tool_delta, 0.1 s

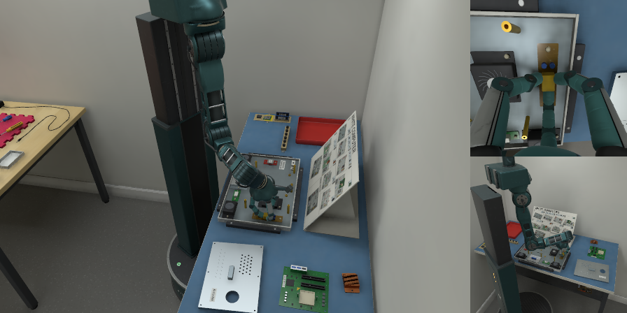R 68 1008 940, 11 99 -9, -67 0 -75, 19, tips 0 -18 152, 15 9 152, -15 9 151. Base. Camera 1043, -3 62 79, 100 5 0

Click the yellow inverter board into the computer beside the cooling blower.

R500500503500500500485t500526485i472480478m527482480
